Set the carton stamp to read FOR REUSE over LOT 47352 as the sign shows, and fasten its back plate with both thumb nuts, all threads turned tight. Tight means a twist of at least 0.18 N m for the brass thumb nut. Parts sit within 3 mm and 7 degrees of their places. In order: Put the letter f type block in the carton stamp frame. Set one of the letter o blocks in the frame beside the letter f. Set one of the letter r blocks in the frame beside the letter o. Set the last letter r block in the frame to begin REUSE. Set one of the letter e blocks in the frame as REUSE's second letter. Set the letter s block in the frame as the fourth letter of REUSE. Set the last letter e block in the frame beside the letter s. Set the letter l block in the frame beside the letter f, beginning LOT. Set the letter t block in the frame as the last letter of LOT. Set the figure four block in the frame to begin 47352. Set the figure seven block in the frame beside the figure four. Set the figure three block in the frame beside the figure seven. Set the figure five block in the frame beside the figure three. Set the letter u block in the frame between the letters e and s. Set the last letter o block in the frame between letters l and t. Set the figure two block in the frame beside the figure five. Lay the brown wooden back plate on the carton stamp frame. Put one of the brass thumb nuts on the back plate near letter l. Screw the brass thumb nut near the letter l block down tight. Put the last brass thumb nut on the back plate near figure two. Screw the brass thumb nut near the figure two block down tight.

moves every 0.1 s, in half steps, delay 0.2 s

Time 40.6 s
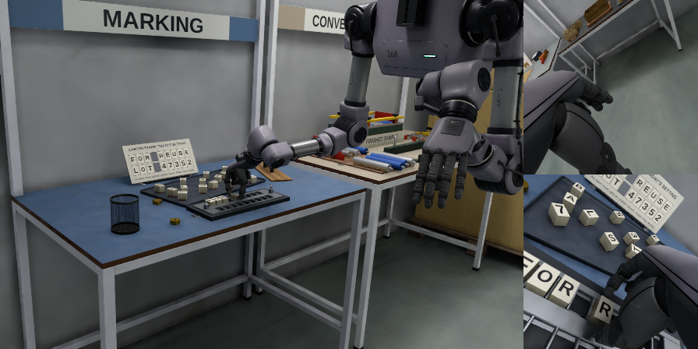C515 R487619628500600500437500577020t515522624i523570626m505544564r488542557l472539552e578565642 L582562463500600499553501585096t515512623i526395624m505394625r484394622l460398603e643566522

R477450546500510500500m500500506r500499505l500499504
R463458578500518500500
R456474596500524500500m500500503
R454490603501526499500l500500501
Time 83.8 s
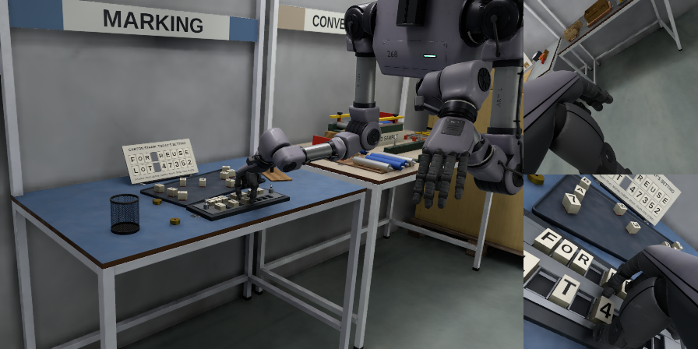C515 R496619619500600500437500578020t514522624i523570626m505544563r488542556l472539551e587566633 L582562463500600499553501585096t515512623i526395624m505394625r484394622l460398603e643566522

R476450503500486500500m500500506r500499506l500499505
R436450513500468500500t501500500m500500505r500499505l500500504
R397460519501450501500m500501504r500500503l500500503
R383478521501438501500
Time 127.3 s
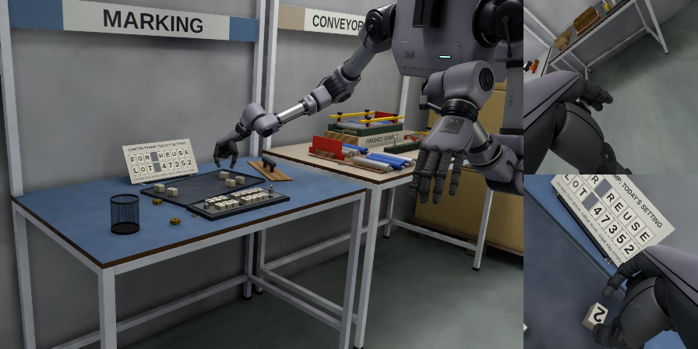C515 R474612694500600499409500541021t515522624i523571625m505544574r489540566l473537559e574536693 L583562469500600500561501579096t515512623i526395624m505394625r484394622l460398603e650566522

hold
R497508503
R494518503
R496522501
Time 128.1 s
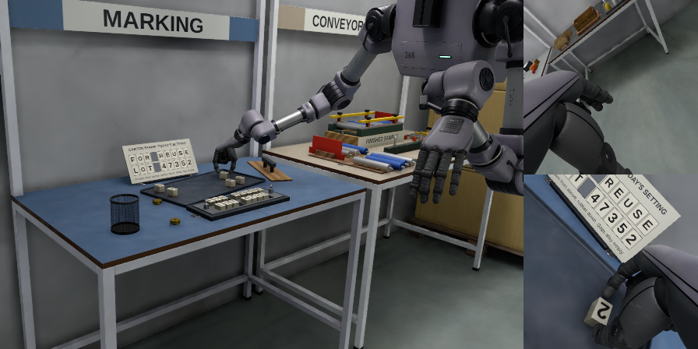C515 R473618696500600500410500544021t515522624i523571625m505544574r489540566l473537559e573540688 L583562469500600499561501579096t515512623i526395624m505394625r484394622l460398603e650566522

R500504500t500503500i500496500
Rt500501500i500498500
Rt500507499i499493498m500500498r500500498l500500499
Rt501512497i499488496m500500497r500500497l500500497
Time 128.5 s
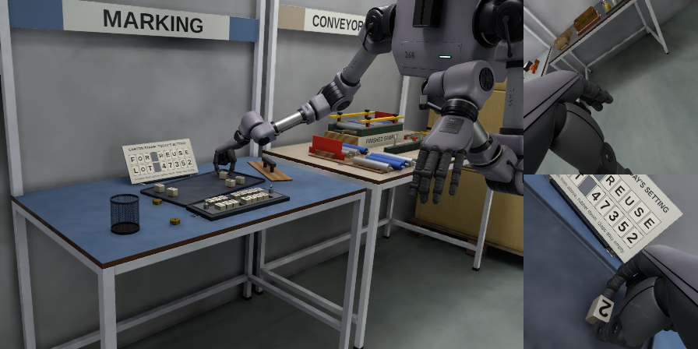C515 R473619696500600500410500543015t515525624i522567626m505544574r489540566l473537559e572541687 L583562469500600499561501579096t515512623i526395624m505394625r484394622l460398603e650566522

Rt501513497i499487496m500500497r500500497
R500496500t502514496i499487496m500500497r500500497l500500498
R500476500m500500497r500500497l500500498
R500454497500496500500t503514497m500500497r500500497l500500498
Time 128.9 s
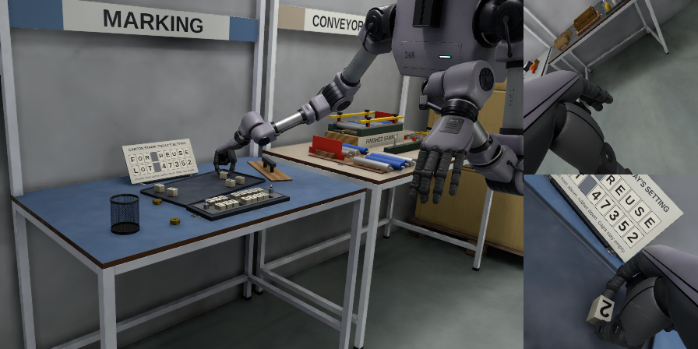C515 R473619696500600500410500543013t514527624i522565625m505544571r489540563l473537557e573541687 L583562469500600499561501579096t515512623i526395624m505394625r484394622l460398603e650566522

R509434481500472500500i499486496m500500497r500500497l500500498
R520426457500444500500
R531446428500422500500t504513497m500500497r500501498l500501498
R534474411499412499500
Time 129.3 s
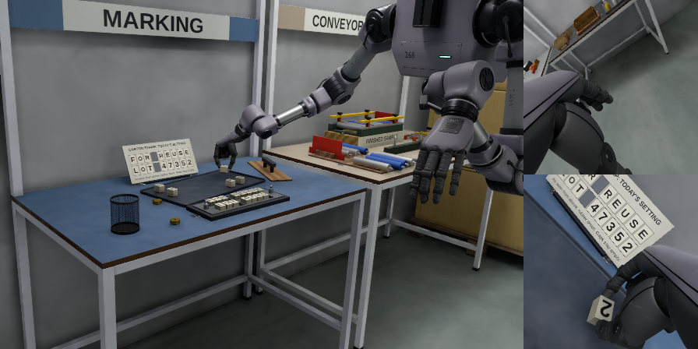C515 R474610694500600500407499536013t514527624i522565625m505544568r489540559l473537554e574533695 L583562469500600499561501579096t515512623i526395624m505394625r484394622l460398603e650566522

R534490411499410499500m500500497r500501498l500501498
R530496423499416499500
R526498437499424499500
R526498443499426499500m500501499r500502499l500501499
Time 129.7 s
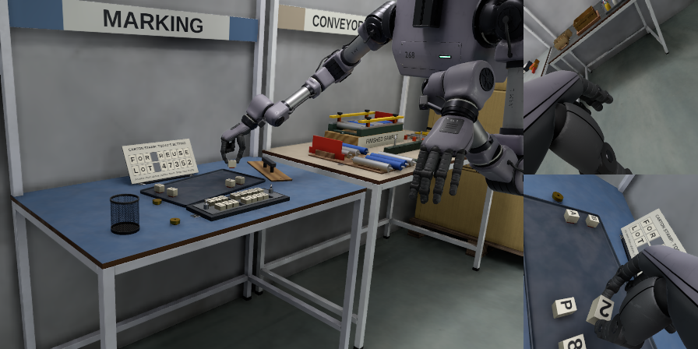C515 R481603677500600501403500477013t515527624i522565625m505544564r488541557l473538552e573516706 L583562469500600499561501579096t515512623i526395624m505394625r484394622l460398603e650566522

R526500446499426499500
R533500445499422499500
R540498441497416500500
R547496439497410500500
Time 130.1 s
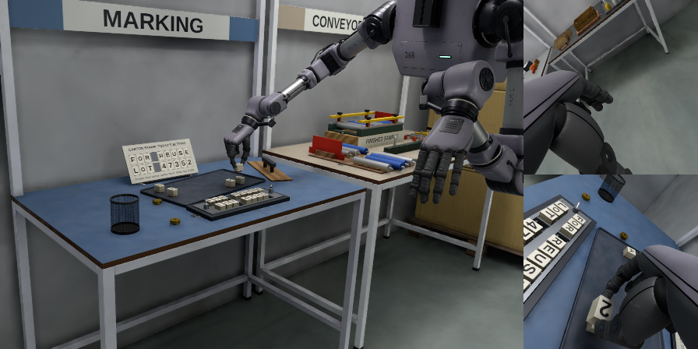C515 R487603666500600501428501430013t515527624i522565625m505545563r488543556l472539551e568511707 L583562469500600499561501579096t515512623i526395624m505394625r484394622l460398603e650566522

R552498438499408499500
R560500436499406499500
R567502432499402499500
R569514433499408499500
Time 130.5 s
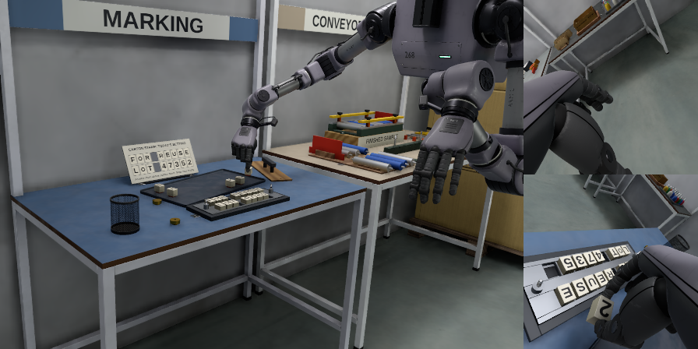C515 R497603653500600501484501401013t515527624i522565625m505545563r488543555l472540551e565517703 L583562469500600499561501579096t515512623i526395624m505394625r484394622l460398603e650566522

R563532433499416499500
R544542451499436499500
R521544472500460500500
R506532492501482499500
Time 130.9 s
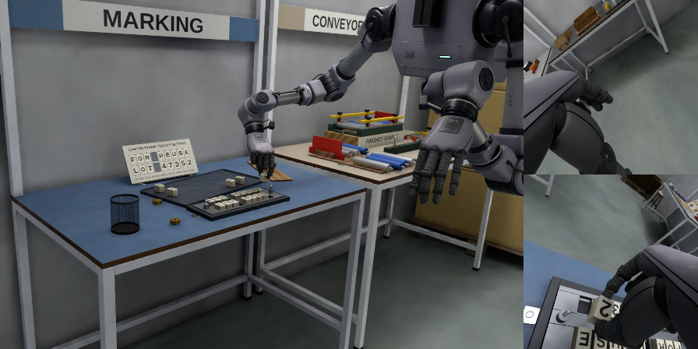C515 R511606640500600500548500412013t515527624i522565625m505545563r488543555l472540551e568537690 L583562469500600499561501579096t515512623i526395624m505394625r484394622l460398603e650566522

R500514497501494499500
hold
hold
hold
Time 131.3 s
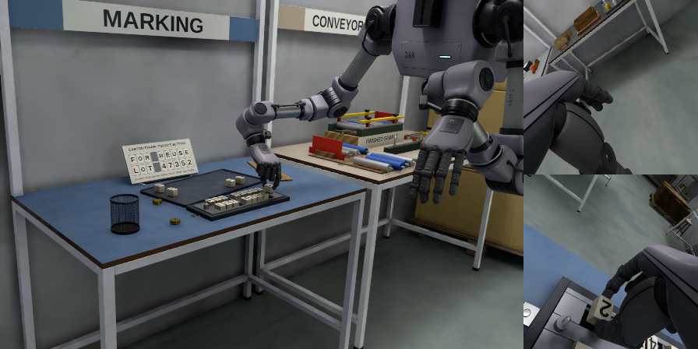C515 R514612636500600500563500423013t515527624i522565625m505545563r488543555l472540551e569547679 L583562469500600499561501579096t515512623i526395624m505394625r484394622l460398603e650566522

hold
R501500499
R501506499
R501510499
R500512500
R500510500
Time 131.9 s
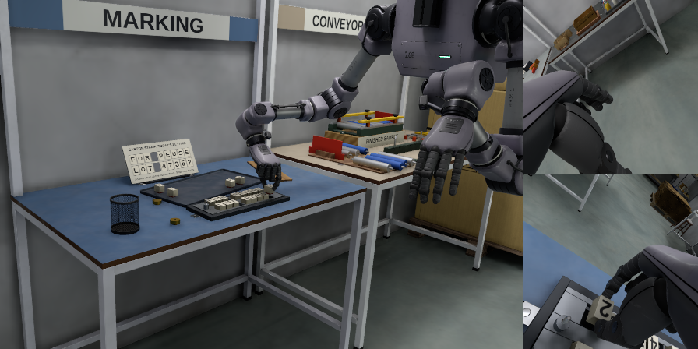C515 R514613636500600500563500423013t515527624i522565625m505545563r488543555l472540551e569547679 L583562469500600499561501579096t515512623i526395624m505394625r484394622l460398603e650566522

R500510500
R500512500
R500512500
R500510500
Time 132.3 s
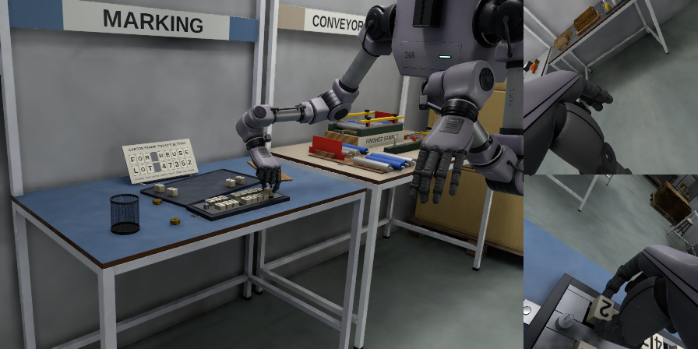C515 R514615636500600500563500422013t515527624i522565625m505545563r488543555l472540551e569548677 L583562469500600499561501579096t515512623i526395624m505394625r484394622l460398603e650566522

R501508501
R500508500
R500506500
R500504500t502510497i499491497
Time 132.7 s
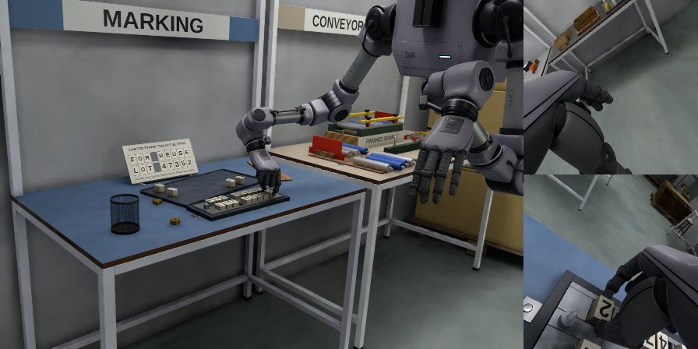C515 R514618636500600500563500422013t515527624i522565625m505545563r488543555l472540551e570549676 L583562469500600499561501579096t515512623i526395624m505394625r484394622l460398603e650566522

Rt501503499i500497499
R500504500t500499500i500501500
R500502500
Rt500499500i500501500
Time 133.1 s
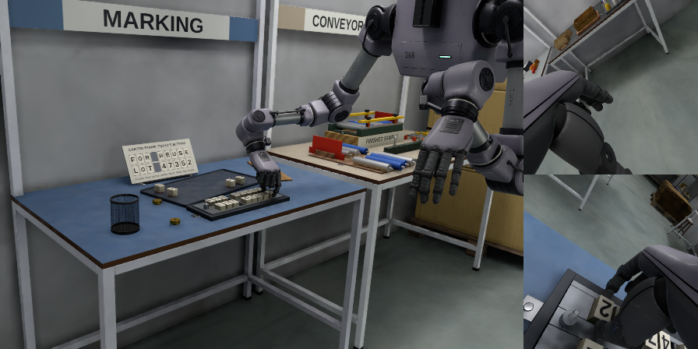C515 R514618636500600500563500423015t515526624i522566625m505545563r488543555l472540551e570550675 L583562469500600499561501579096t515512623i526395624m505394625r484394622l460398603e650566522

hold
Rt500497500i500503500
Rt500497500i500503500
Rm500499502r500499502l500499502
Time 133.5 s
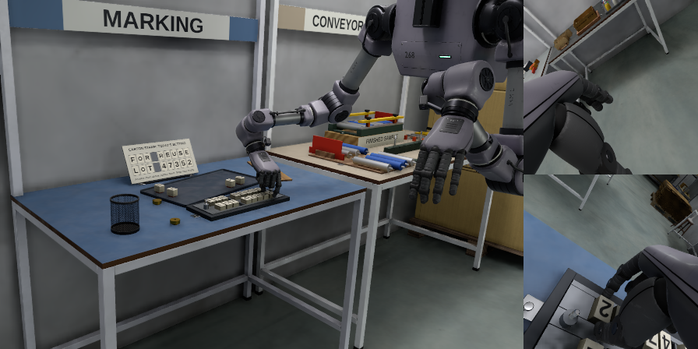C515 R514619636500600500563500423017t514524624i522568625m505545563r488543555l472540551e570550675 L583562469500600499561501579096t515512623i526395624m505394625r484394622l460398603e650566522

R500494500m500499506r500498506l500499504
R500472500i500501500r500497507l501498505
R500452500m500500506r500498506l500499505
R500446500m500500506r500499505l500499504
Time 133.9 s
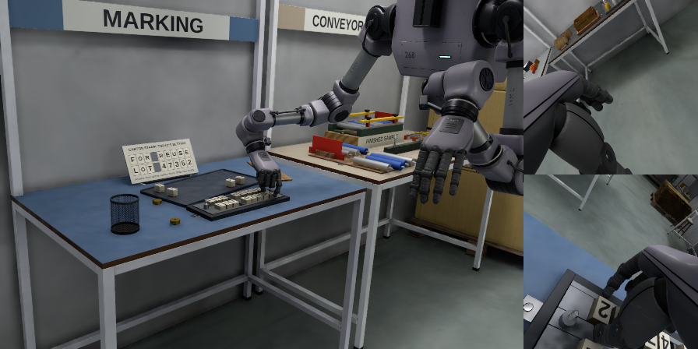C515 R514618636500600500563500422020t514522624i523571626m505544567r488541559l473538554e570550675 L583562469500600499561501579096t515512623i526395624m505394625r484394622l460398603e650566522

R500452500r500500503l500500503
R500474500m500500503
R500492500
hold
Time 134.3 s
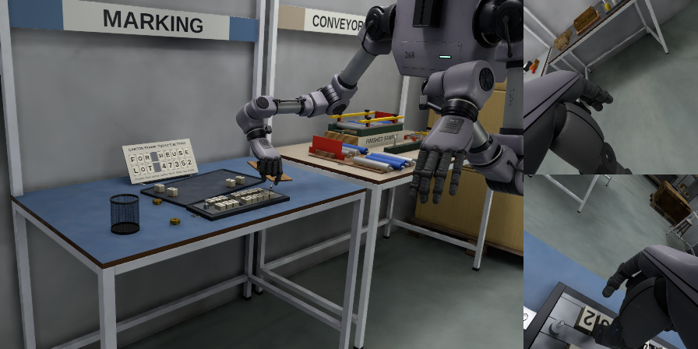C515 R514607636500600500563500423021t514522624i523571626m505544573r489540565l473537559e569544682 L583562469500600500561501579096t515512623i526395624m505394625r484394622l460398603e650566522

Rt501500500
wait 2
Rt500499500i500502500m500500501
Rt500491502i501511502m500501514
Rt500479502i502522502m500512535
Rt500472499i503529499m500542546
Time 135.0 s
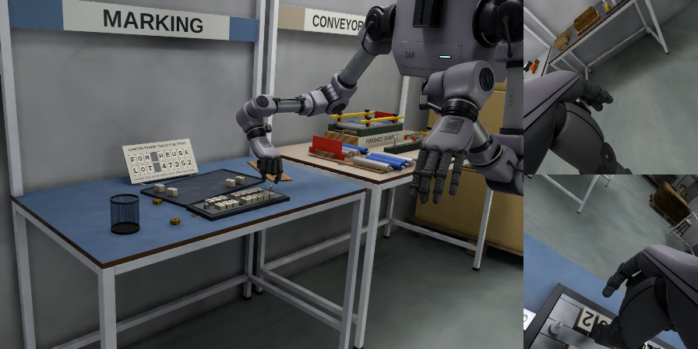C515 R514607636500600500563500423021t515521624i523572626m505544574r489540566l473537559e568543683 L583562469500600499561501579096t515512623i526395624m505394625r484394622l460398603e650566522

Rt500476497i502519498m500555534
Ri501512497m500547514
Rm500526501
Rm500510499
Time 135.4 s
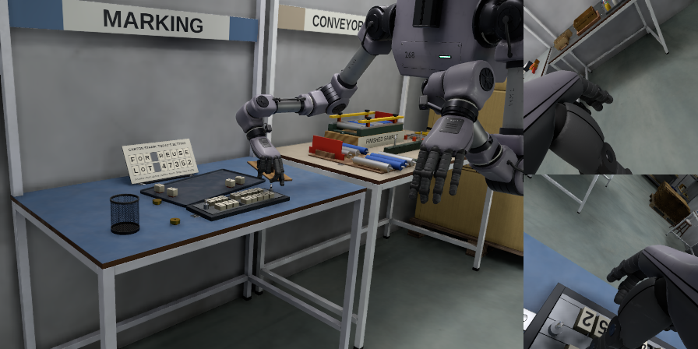C515 R514607636500600500563500423082t515494625i525601626m505581624r489540566l473537559e568543683 L583562469500600499561501579096t515512623i526395624m505394625r484394622l460398603e650566522

hold
hold
B498496497
B493487488
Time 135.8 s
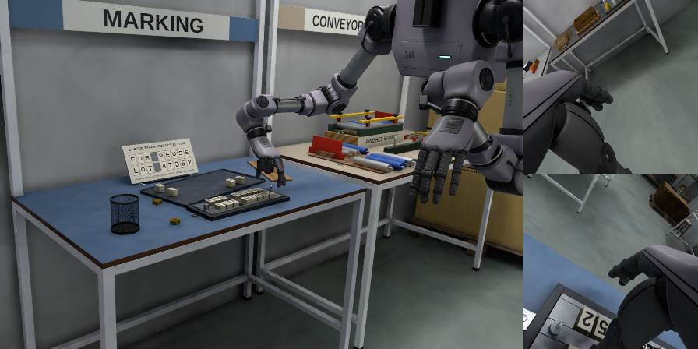C515 R514607636500600500563500423096t515488623i526606624m505606625r489540566l473538559e568543683 L583562469500600499561501579096t515512623i526395624m505394625r484394622l460398603e650566522

B485474476
B477463466
B472455458
B469449453
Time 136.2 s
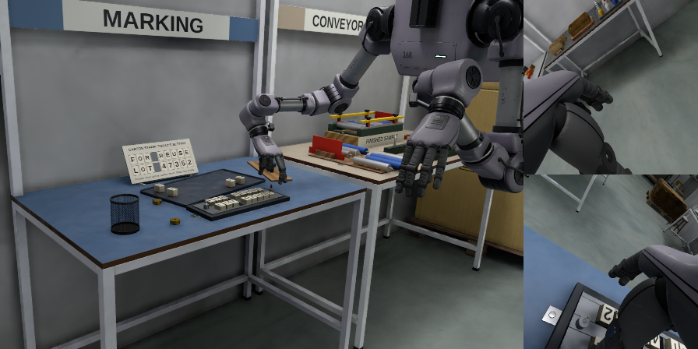C515 R517607649500600500560500420096t515488623i526606624m505606625r489540566l473538559e572544691 L578561479500600499565501576096t515512623i526395624m505394625r484394622l460398603e648566527

B469449452
B470452455
B475460462
B481469471
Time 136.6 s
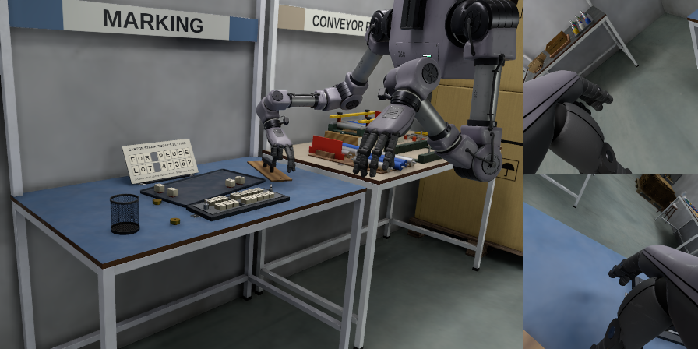C515 R529607690500600500548500412096t515488623i526606624m505606625r489540566l473538559e589543722 L566562513500600500575500567096t515512623i526395624m505394625r484394622l460398603e642566549

B489481482
hold
hold
hold
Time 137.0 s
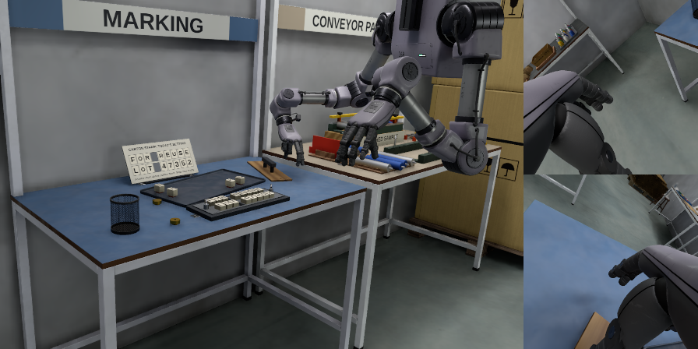C515 R539607711500600500541500409096t515488623i526606624m505606625r489540566l473538559e603543742 L562562532500600500579500561096t515512623i526395624m505394625r484394622l460398603e640566565

hold
hold
R501500501
hold
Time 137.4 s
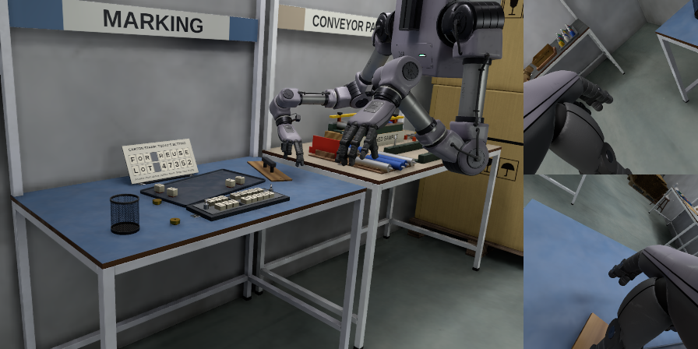C515 R538607710500600500541500409096t515488623i526606624m505606625r489540566l473538559e602543741 L562562530499600500579501561096t515512623i526395624m505394625r484394622l460398603e641566564

hold
hold
hold
R487496515500506500500t500505501i500499500m500499500
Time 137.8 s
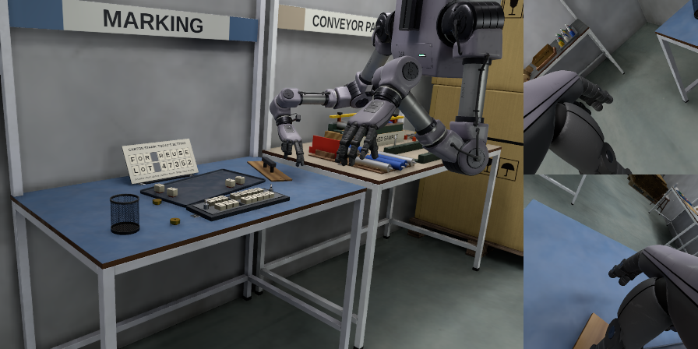C515 R538607710500600500541500409096t515488623i526606624m505606625r489540566l473538559e603543741 L562562530499600500579501561096t515512623i526395624m505394625r484394622l460398603e641566565

R473494533500518500500t500509501i500496501m500495500
R462496547500550500500t500511501i499493501m500492500
R459498549500580500500t500511500i499491500m500490500
R461500550500594500500t500510500i499490500m500489500
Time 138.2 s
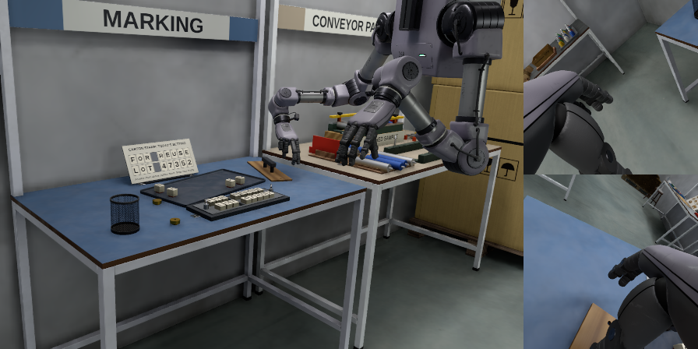C515 R534606714500600500532500405093t515495624i526603625m505603625r489540566l473538559e601541743 L562562530499600500579501561096t515512623i526395624m505394625r484394622l460398603e641566565

R463500545501600501500t500510500i499490500m500489500
R466500540500598503500t500511500i499490500m500489500
R466500540500600503500t500511500i499490500m500489500
R464500544500598503500t500511500i499490500m500489500
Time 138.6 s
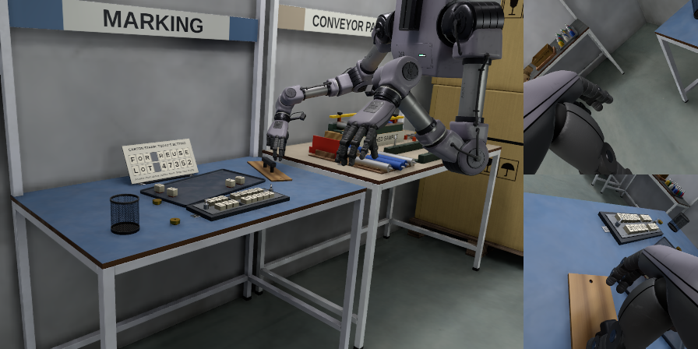C515 R526606724501600501464501407066t515508624i524590625m505589625r489540566l473538559e605529754 L562562530499600500579501561096t515512623i526395624m505394625r484394622l460398603e641566564

R463500543500594503500t500510500i499490500m500489500
R465506536500576503500t500507500i499489500m500490500
R472512529500554503500t500502500i500495500m500495500
R484510518500530503500t500502500i500495500m500497500
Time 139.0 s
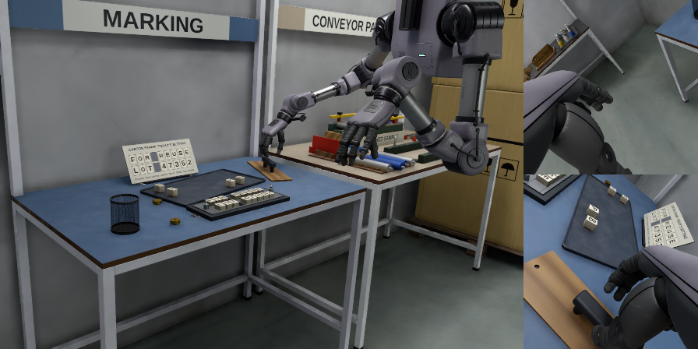C515 R519606733501600500413501451040t515521624i523576625m505575625r489540566l473538559e612525758 L562562530499600500579501561096t515512623i526395624m505394625r484394622l460398603e641566565

Rt500502500i500499500
R499502501t500499500
Rt500501500i500499500
hold
